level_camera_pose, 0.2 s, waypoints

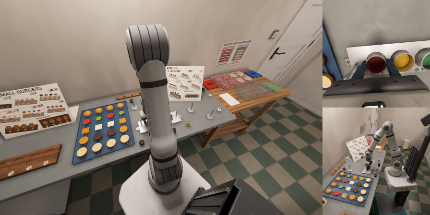R -83 652 457, 0 100 0, 94 0 34, 57. Base. Head -43 47. Camera 690, 0 73 68, 100 0 0
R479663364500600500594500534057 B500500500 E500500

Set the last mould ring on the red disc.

R479663364500600501594500535066
